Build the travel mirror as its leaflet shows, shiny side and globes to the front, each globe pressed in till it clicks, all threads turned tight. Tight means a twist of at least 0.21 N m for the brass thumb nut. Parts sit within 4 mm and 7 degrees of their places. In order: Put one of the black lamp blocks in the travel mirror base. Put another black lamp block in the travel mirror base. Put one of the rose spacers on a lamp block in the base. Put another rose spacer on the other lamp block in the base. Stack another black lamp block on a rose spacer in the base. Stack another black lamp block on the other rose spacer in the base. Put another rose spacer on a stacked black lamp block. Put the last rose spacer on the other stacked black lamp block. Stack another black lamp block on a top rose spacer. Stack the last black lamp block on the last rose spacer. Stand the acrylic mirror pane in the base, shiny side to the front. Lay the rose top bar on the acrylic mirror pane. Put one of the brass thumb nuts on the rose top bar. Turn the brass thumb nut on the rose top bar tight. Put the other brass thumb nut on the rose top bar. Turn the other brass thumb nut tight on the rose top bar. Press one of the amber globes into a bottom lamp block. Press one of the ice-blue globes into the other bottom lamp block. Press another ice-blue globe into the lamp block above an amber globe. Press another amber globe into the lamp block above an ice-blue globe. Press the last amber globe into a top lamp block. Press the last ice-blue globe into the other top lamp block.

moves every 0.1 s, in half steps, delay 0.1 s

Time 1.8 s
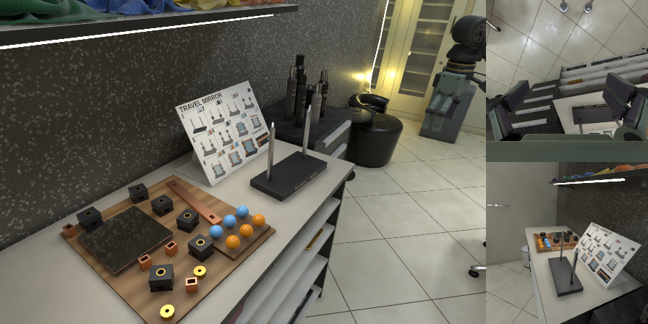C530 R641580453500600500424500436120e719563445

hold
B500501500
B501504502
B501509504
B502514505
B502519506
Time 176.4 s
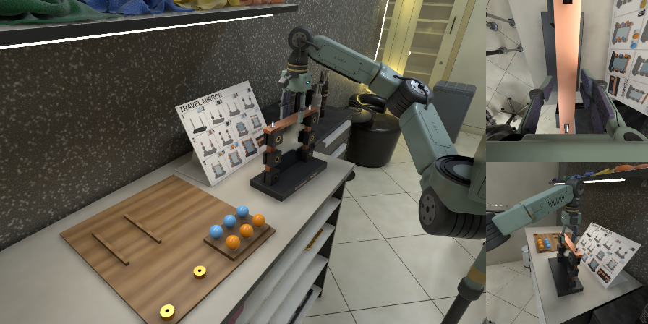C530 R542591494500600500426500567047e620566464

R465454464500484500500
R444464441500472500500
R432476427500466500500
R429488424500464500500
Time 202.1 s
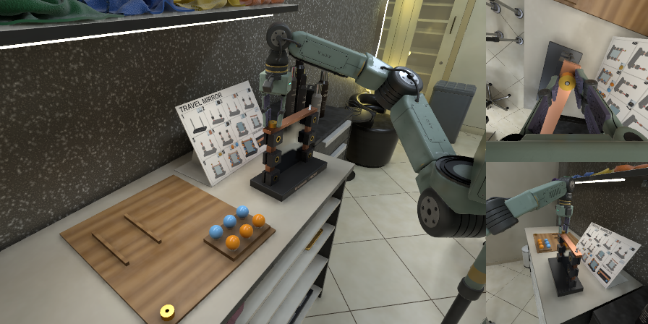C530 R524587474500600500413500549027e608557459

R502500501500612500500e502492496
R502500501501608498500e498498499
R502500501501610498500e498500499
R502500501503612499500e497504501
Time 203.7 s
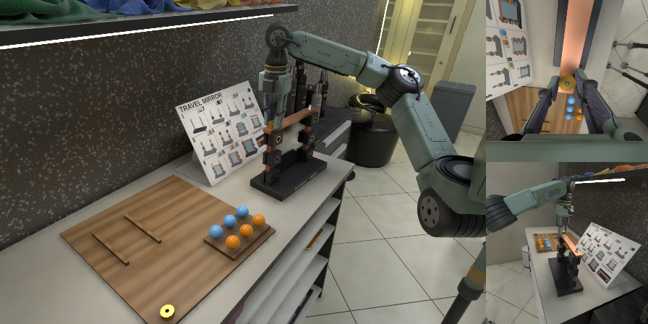C530 R524588474501600500577500436027e607556458

R502500501500608500500
R501500503500598500500
R501500503501560498500
hold
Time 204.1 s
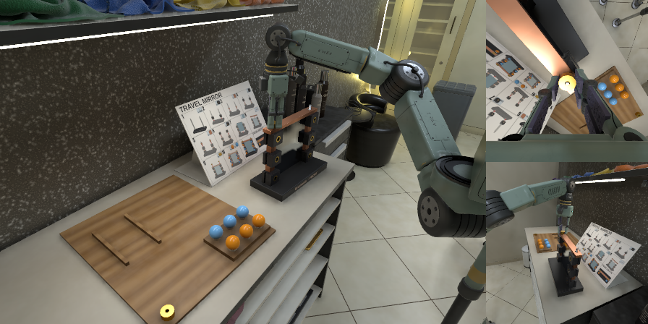C530 R524588474500600500509500400027e608552456

hold
R501500503500500500500
R501500503500500500511
hold
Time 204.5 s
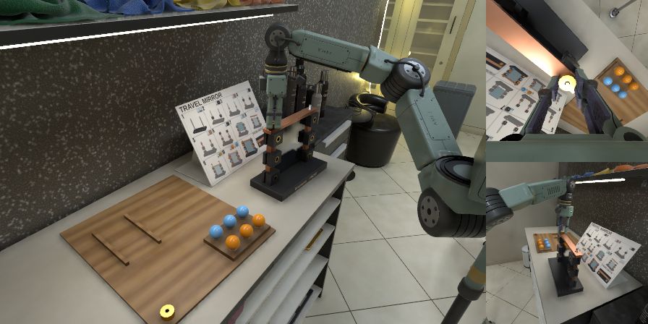C530 R524588474501600500500500400027e608551455

R499500502
hold
R498500499500492500500
R500500500500454500500
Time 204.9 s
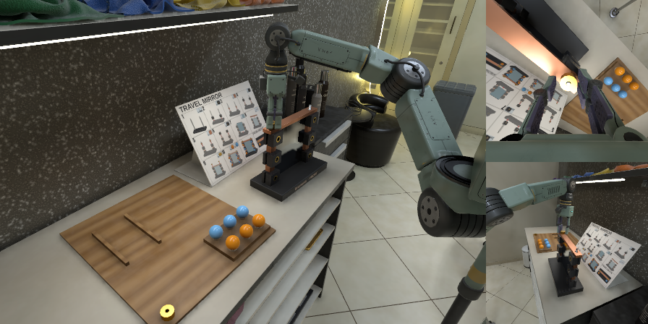C530 R524588474501600500500500400038e608551455

R500500500500412500500
R500500500500394500500
R499500497498394499500
R499500497498392499500e489532517
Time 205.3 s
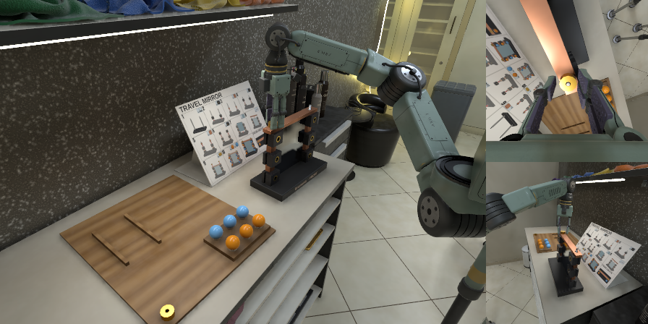C530 R524588474501600500552500414038e607555458

R500500500500392500500
R500500500500392500500
R501500498500390500500
R500500500500392500500
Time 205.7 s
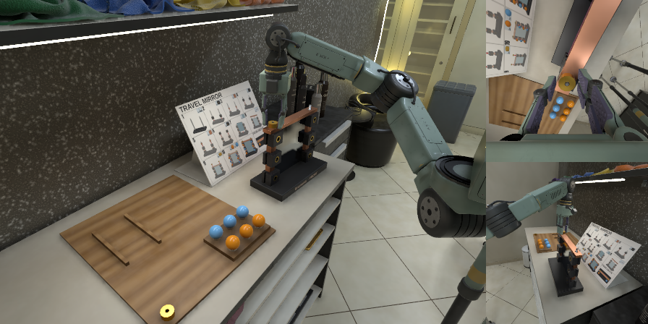C530 R524587474501600500598499480038e606561461

R500502500500392500500
R500500500498390499500e494510504
R501500498498390499500e500500500
R501500498500392500500
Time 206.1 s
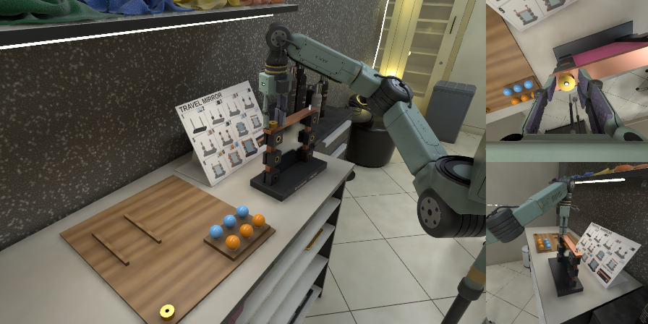C530 R524588474501600500581499558038e604565463

R500500500500394500500e503496499
R499500502500394500500
R502498501500392500500
R500502500500392500500e503498499
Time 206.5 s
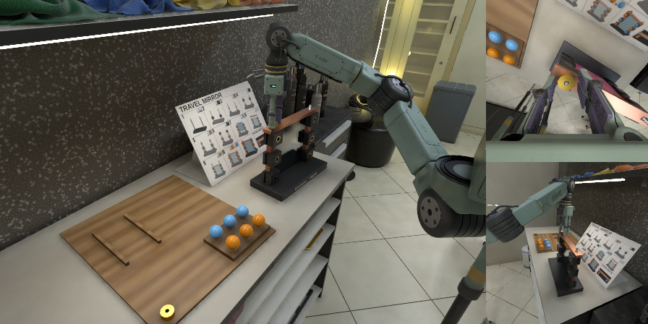C530 R524587474501600501512499599038e605565463

R500502500498392499500
R502498501498394499500e500500500
R499500502500392500500e503492497
R499500502500392500500
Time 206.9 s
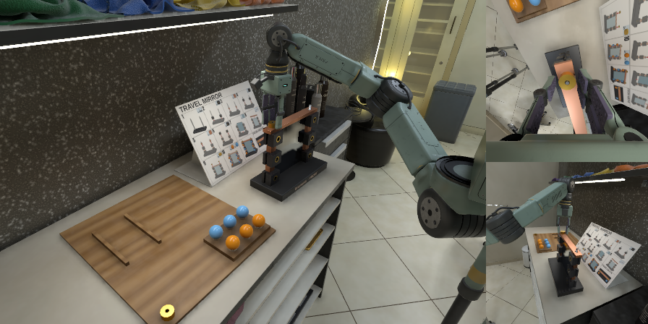C530 R524587474500600500436500577038e604565463

R500500500500392500500e500500500
R500500500500390500500e503496499
R502500501500392500500
R500500500498392499500e497502501
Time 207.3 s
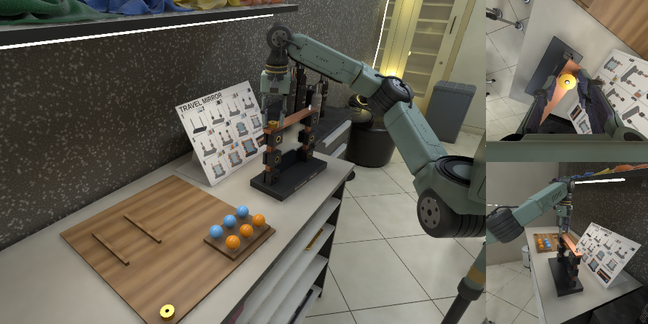C530 R524588474500600501400500505038e605565463

R497502501498390499500e499494497
R500500500500392500500
R500498500500398500500
R498500499500438500500
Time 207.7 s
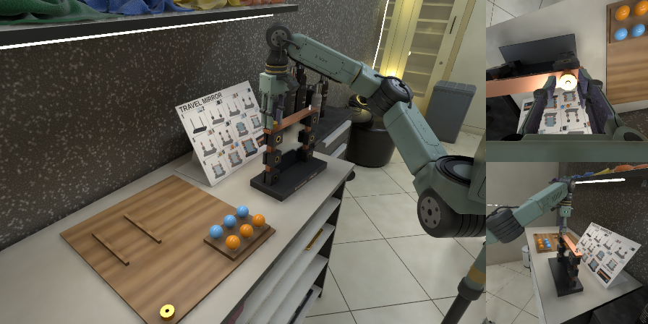C530 R524588474500600500428500430038e604566463

hold
R500500500
R500500500500500500500
R500500500
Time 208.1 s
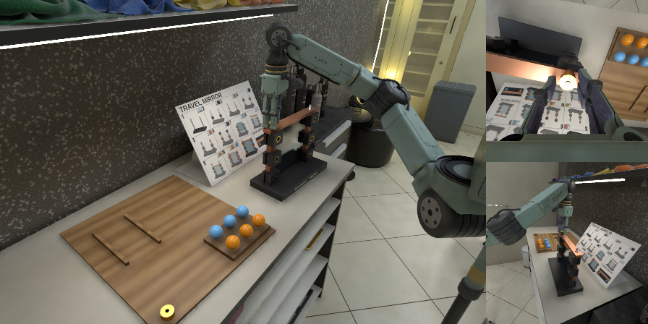C530 R524588474500600500450500413038e604567464

R500500500500500500474
hold
hold
hold
hold
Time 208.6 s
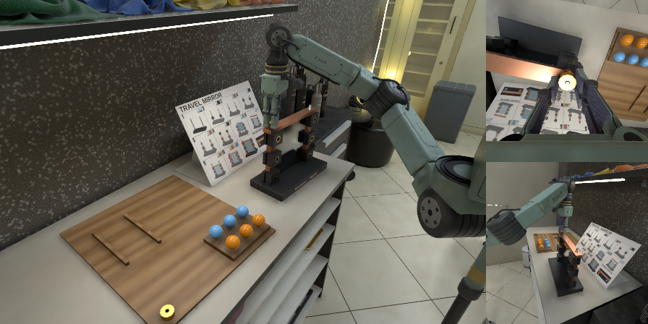C530 R524588474500600500450500413028e603567464

hold
hold
hold
R502500501500508500500
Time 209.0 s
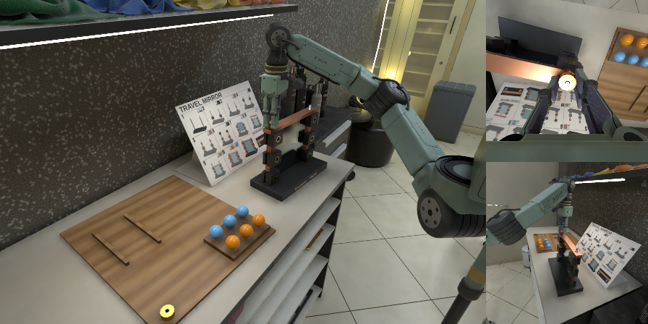C530 R524588474500600500450500413027e603567464

R502500501500546500500
R502500501500586500500
R503500499500606500500
R503500499500610500500e513472488
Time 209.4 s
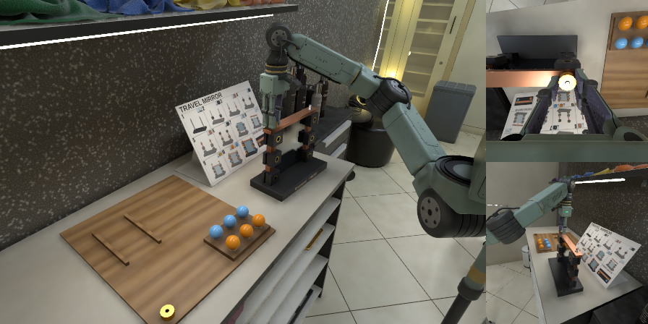C530 R524588474500600500425500434027e604566463

R503500499500610500500
R502500501500612500500
R500500500501610498500
R500500500503610499500
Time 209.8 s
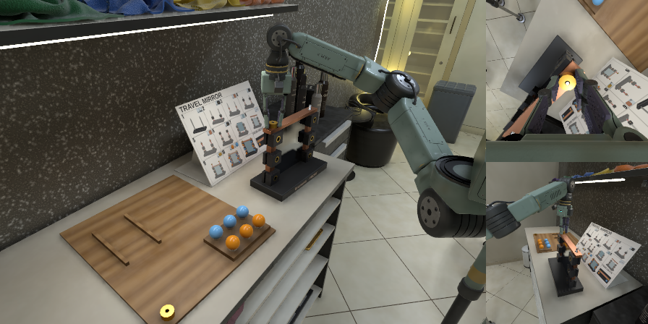C530 R524588474500600500401500511027e607560461

R500500500503610499500
R500500500500610500500e502490494
R500500500500608500500e500498500
R500500500502608501500e499502502
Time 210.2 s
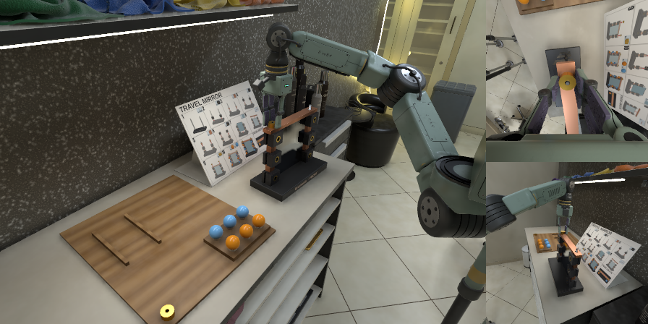C530 R524588474500600500441500581027e608556458

R500500500502612501500e498500499
R500500500503610499500e497504501
R499500502503608499500
R499500502503610499500e498498499
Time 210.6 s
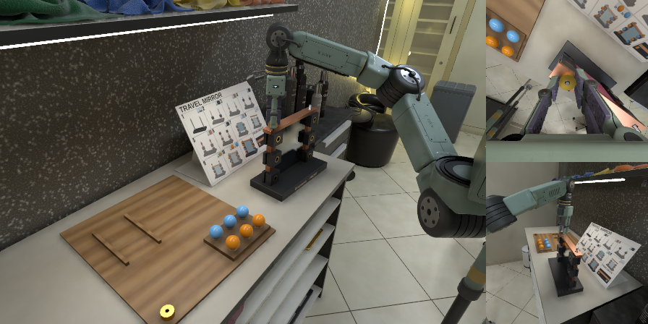C530 R524588474501600500519500598027e608556459

R501500503503612499500
R501500503503610499500e499498497
R501500503503608499500e498502499
R501500503503608499500e497504501
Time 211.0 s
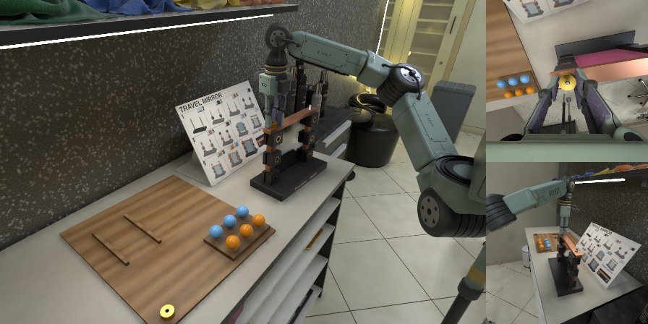C530 R524588474501600500585499552027e607556458

R501500503503610499500e497500501
R501500503501608498500e499494497
R501500503501610498500e498498499
R501500503501610498500e499498497
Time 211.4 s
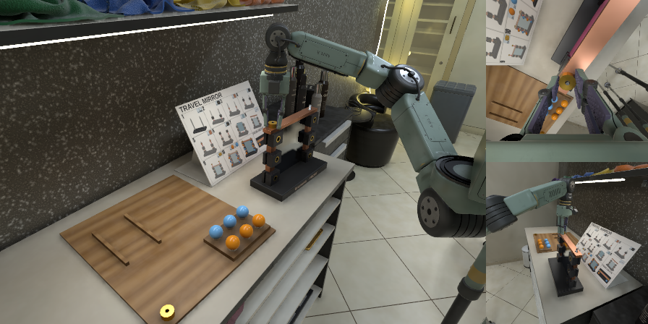C530 R524588474500600500597500474027e607556458

R504500502501610498500e497502501
R504500502501610498500
R504500502501608498500
R503500503501600498500
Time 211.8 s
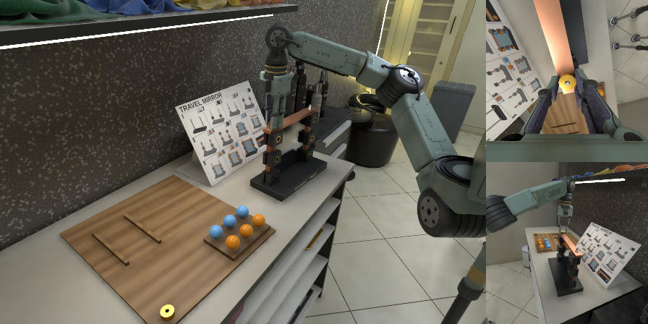C530 R524588474500600500546500411027e608555458

R503500503501562498500
hold
hold
hold
